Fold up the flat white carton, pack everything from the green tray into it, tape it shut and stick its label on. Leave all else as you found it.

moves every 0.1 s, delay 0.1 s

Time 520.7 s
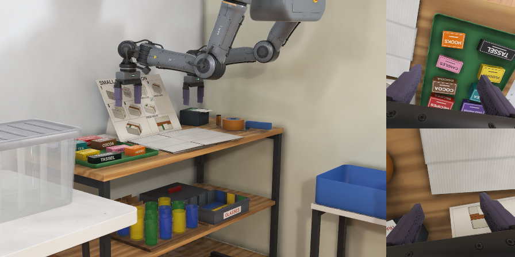C511 R501613948500600500436500423094e579547904 L434598834500600500436500423094e513555794

hold
B498502498
B493508493
B487517485
B481526478
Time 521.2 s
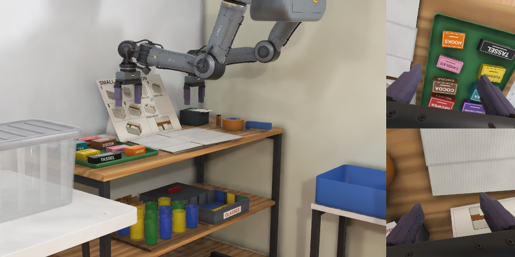C511 R503612945500600500434500425094e581547900 L434598834500600500434500425094e512555791

B476533471
B471539466
B467544461
B464548458
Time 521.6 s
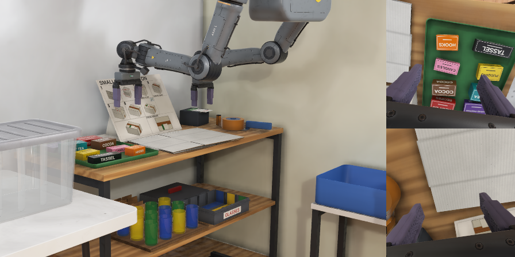C511 R514613932500600500427500432094e587547879 L434598828500600500427500432094e507555778

B462552455
B462553454
B462553454
B463552455
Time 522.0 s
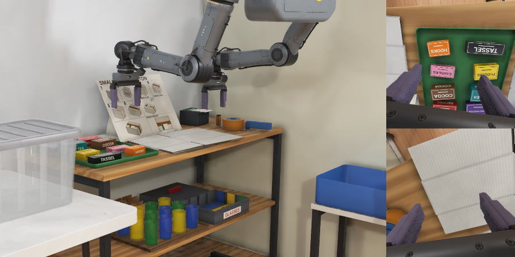C511 R527613913500600500418500443094e591547850 L433598821500600500418500443094e498555761

B464549457
B467544461
B471539466
B476533472
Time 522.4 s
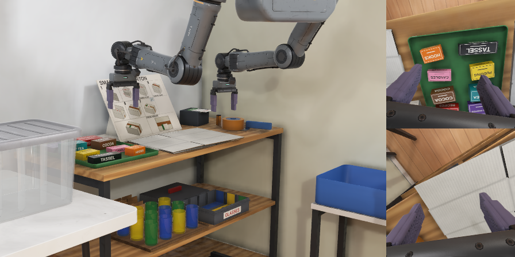C511 R535613894500600500412500453094e591547824 L431598814500600500412500453094e488555748

B482525478
B487517484
B493509492
hold
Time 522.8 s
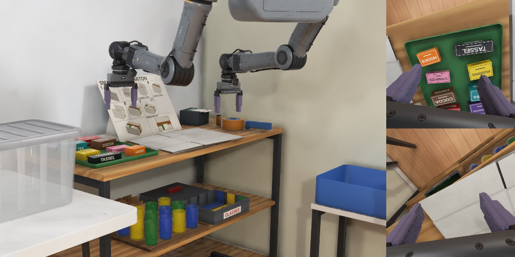C511 R538613886500600500409500458094e590547814 L429598812500600500409500458094e483555743

hold
hold
hold
hold
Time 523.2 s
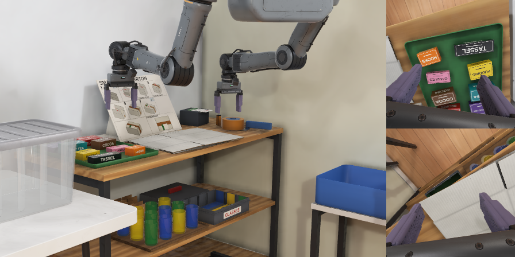C511 R538613887500600500409500458094e590547814 L429598812500600500409500458094e483555743

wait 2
L500499502
L500498506501501502500
L499496512501503504500
L499493518501505506500
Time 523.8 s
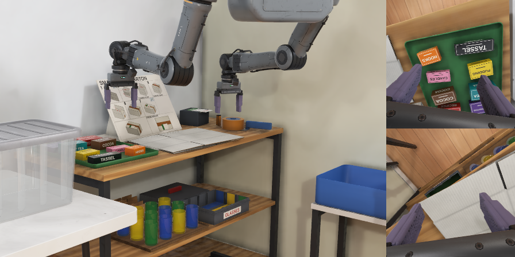C511 R538613887500600500409500458094e590547814 L429597814498600501409498459094e483555744

L499490526503506507500
L501488532504508509500
L503485538504509511500
L504482543505511512500
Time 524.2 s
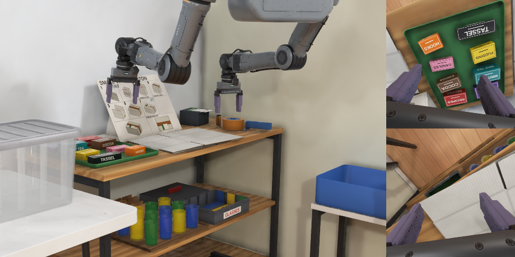C511 R538613887500600500409500458094e590547814 L429593826486599506406488469094e480553748

L506479548507512513500
L511477552508513515500
L517475556509515516500
L523474558510517515500e490491514
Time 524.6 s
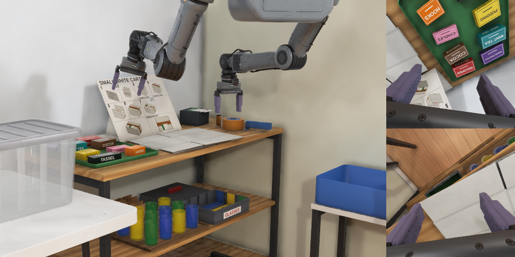C511 R538613887500600500409500458094e590547814 L433583849467592520406470485094e476549755

L529473558511519515500e488489513
L535474557511520515500e488488514
L543476555512522514500e488487516
L549481550511523513500e488486515
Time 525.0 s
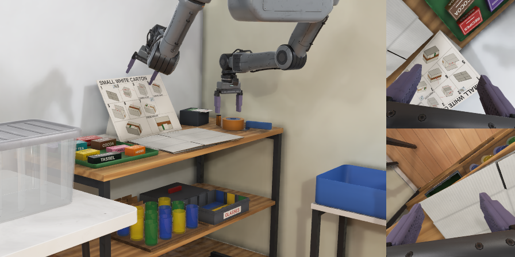C511 R538613887500600500409500458094e590547814 L447571874456578545414449505094e470544761

L555487544510525512500e487484515
L559494537509526511500e486484514
L560503527506526509500e486483513
L556513520505527506500e486481513
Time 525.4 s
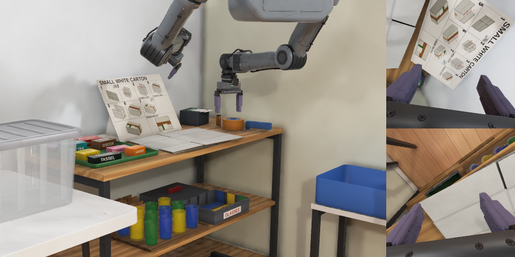C511 R538613887500600500409500458094e590547814 L472567892465562570431432526094e464536768

L540518519504523497500e486481512
L520519518502517487500e489482512
L508516514500513480500e490483510
L504515507496510476500e491482510
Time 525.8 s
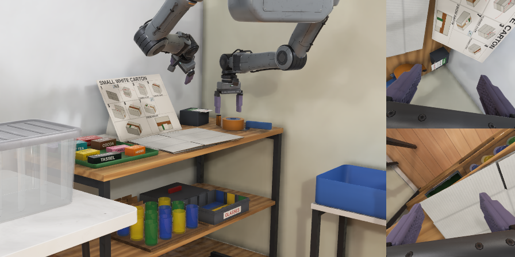C511 R538613887500600500409500458094e590547814 L486574901493560580436436543094e459528773

L507517497490510476500e492480512
L515522485484512483500e493475517
L516527475481513494500e495471520
L507527469480512502500e497470520
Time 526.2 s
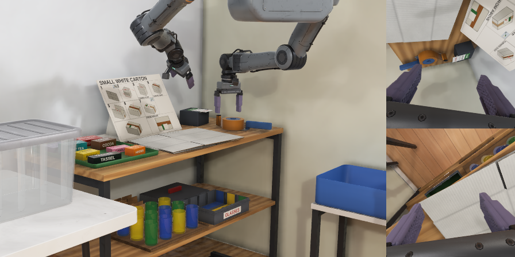C511 R538613887500600500409500458094e590547814 L491584897524571567430465562094e456517780

L493524467480510505500e499471519
L481519467480507507500e500472517
L472513467481503508500e499472515
L466508469482500508500e500473513
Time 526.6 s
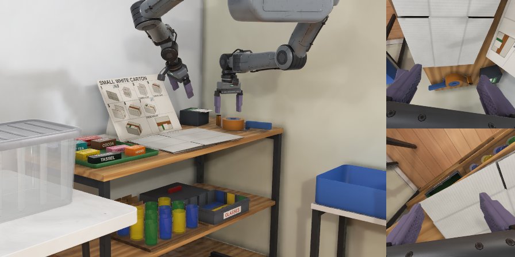C511 R538613887500600500409500458094e590547814 L486593883525589539441481579094e455505787

L462503471483498508500e501475511
L461498473484496508500e502478510
L462494476486495508500e502480508
L465491479488495507500e502482507
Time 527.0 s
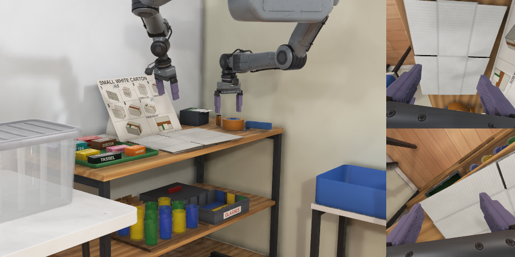C511 R538613887500600500409500458094e590547814 L469594870513598517439494579094e455495791

L468490482490495506500e502484506
L473490485492495506500e501487503
L478492488494496505500e501490503
L484493491496497503500e500492503
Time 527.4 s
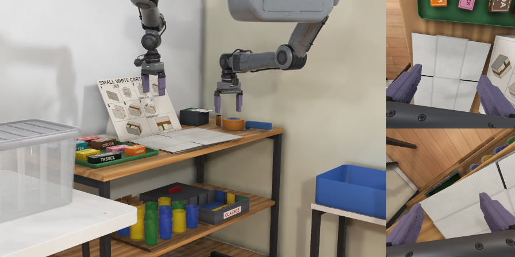C511 R538613887500600500409500458094e590547814 L456590862503600504433499574094e455489793

L490495494497498502500
L495498498
hold
hold
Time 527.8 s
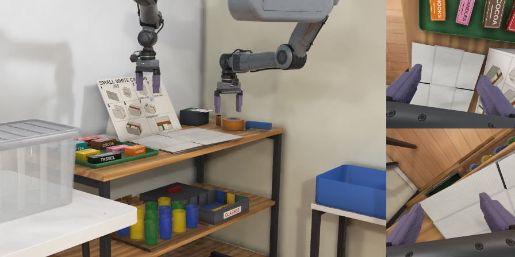C511 R538613887500600500409500458094e590547814 L452588860500600500431500573094e455488793

hold
R499498503502499500500
R495492511505496500500
R489484522510491500500
R482476533515487501500
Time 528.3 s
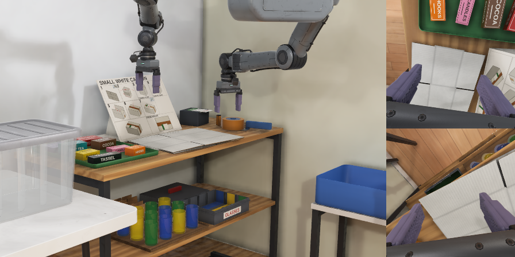C511 R536610890500600506411502454094e591546816 L452588860500600500431500573094e455488793

R477468538519483501500 L500500500500499500500
R471460541522478500500e507488524
R465454541524474499500e509484529
R462451537525471499500e510482530
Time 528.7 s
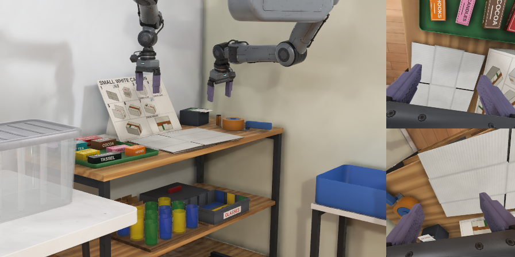C511 R525595907493594535429520433094e593540827 L452588860500600500431500572094e455488793

R460453529525468498500e512480529
R462458519524466496500e513477530
R467466510521465493500e515474529
R474476503517465491500e516473528
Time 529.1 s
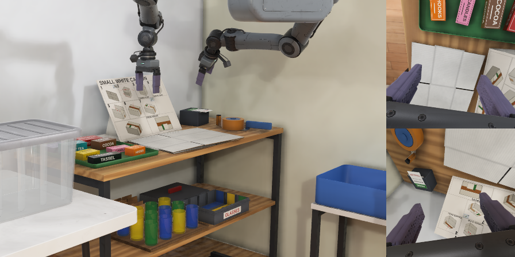C511 R508575918474577559468551420094e599530840 L452588860500600500431500572094e455488793

R484487497514467490500e517473526
R496499493510470488500e518473523
R507508492506472487500e517473520
R516513492503476486500e517474517
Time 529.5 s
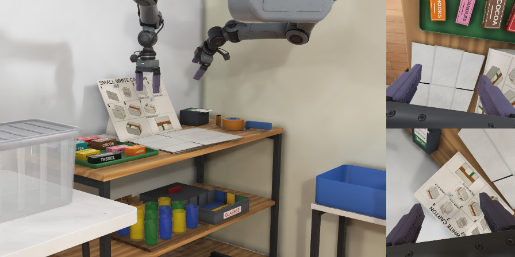C511 R502571917458571556517567428094e606518850 L452588860500600500431500572094e455488793

R522515493501480487500e515477515
R525515494499484488500e514481511
R525513496499488490500e511483509
R520510498499492492500e508487506
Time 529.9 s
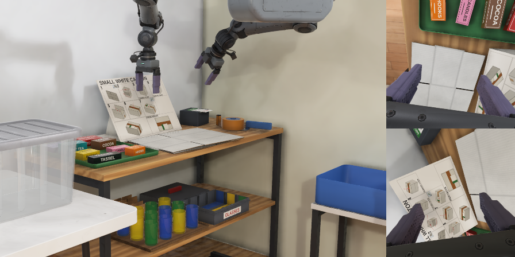C511 R512577914458579545549562438094e612509856 L452588860500600500431500572094e455488793

R515507498498495495500e505493503
R507503499499498498500e502498501
Re500499501
hold
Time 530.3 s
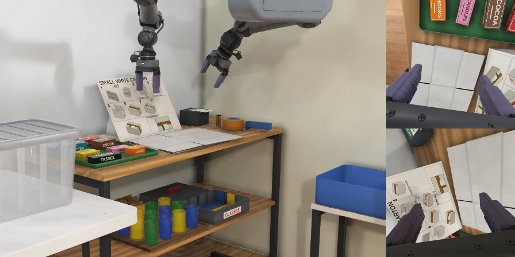C511 R518580914460582542556558441094e614507856 L452588860500600500431500572094e455488793

L500499500
hold
R500502500 L500501500
R500506500e499506500 L500506500e500504500
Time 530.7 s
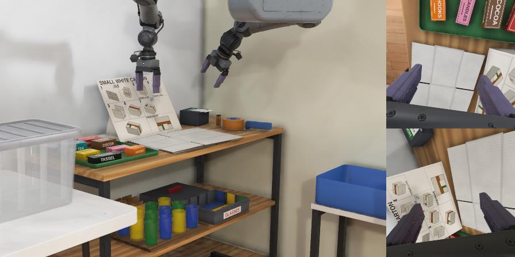C511 R518580914460582542556558441094e614507856 L452588860500600500431500572094e455488793

R500512499e499512500 L500512500e500511500
R500517499e499517500 L500517499e500517500
R500521500e499520499 L500522500e501520500
R500523500e498521499 L500524500e502522501
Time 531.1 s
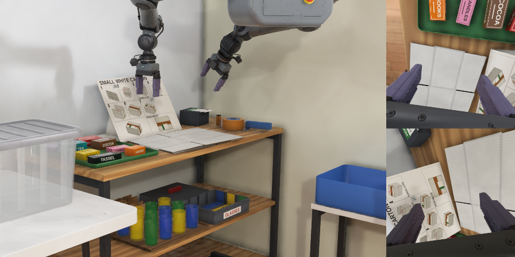C511 R518586914460582542556558441094e614514856 L452594860500600500431500572094e455495793

R500521500e499519500 L501521500e501520501
R500519500e499519500 L500518501e500519500
R500517501e500518500 L500517501e499518500
R500518500e499518500 L500519500e499518500
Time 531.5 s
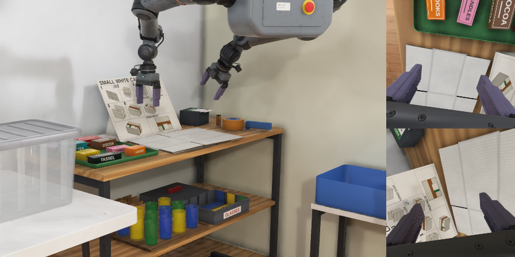C511 R518596914460582542556558441094e613523856 L452604860500600500431500572094e455504793

R500518500e499519500 L499519500e499518500
R500519500e499519500 L500518500e500519500
R500519500e500518500 L500517500e500518500
R500518500e500518500 L500518500e499518500
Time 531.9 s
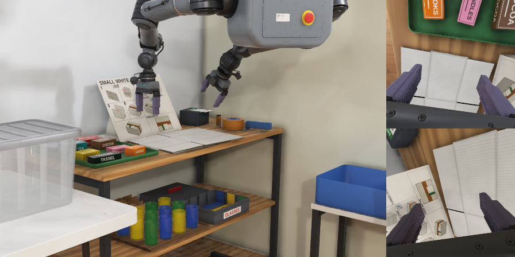C511 R518604914460582542556558441094e613531856 L452612860500600500431500572094e455512793

R500519500e500519500 L500520500e500519500
R500519500e500520500 L500520500e500520500
R500519500e499520500 L500519500e500520500
R500519500e499519500 L500518500e500519500
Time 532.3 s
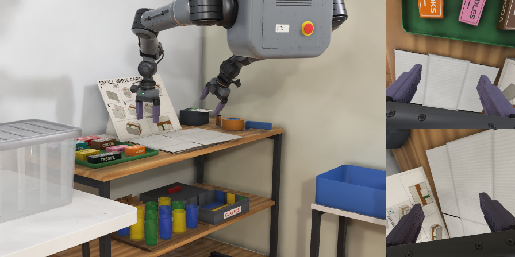C511 R518613914460582542556558441094e613540856 L452621860500600500431500572094e455521793

R500517500e500518500 L500517500e500517500
R500517500e500517501 L500517500e499517500
R500515500e500517501 L500515500e498517499
R500511500e501515501 L500511500e497513499
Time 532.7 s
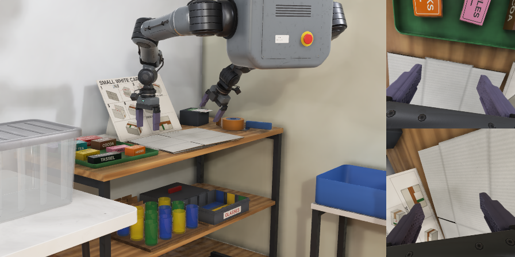C511 R518621914460582542556558441094e613548856 L452629860500600500431500572094e455529793

R500505500e500508501 Le499506500
hold
hold
hold
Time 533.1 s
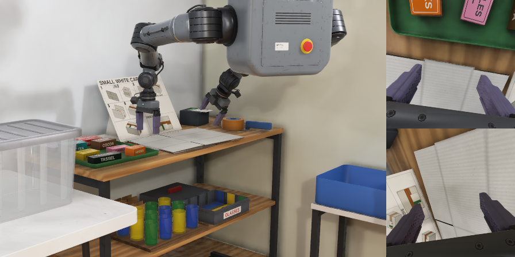C511 R518622914460582542556558441094e614549856 L452630860500600500431500572094e455530793

L500502499
R500501500 L500502500500500500486
R501510500 L500510500
R501521500 L501521499
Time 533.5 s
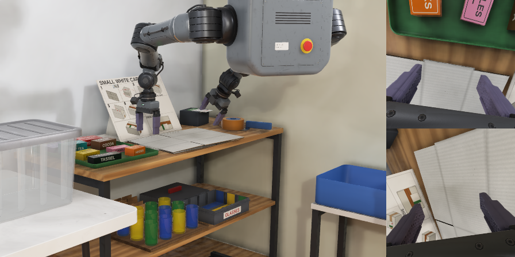C511 R517623914460582542556558441094e614550856 L452631860500600500431500572094e455531793

R501527499499499499500 L502528498
R500526499 L501529499
R500523500 L500524501
R501520500 L500519500
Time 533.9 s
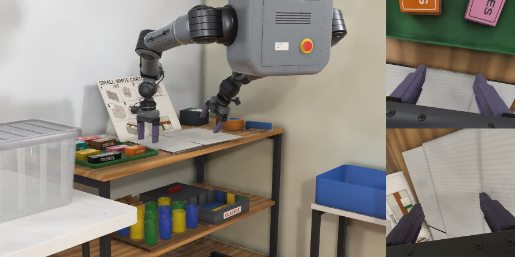C511 R518634913461582541557557441094e610555854 L453643860500600500431500572080e461539795

R500512500 L500511500
R500507499 L500504500
R505507496501498501500 L510504491500498501500
R511507492501495501500 L522504480500495501500
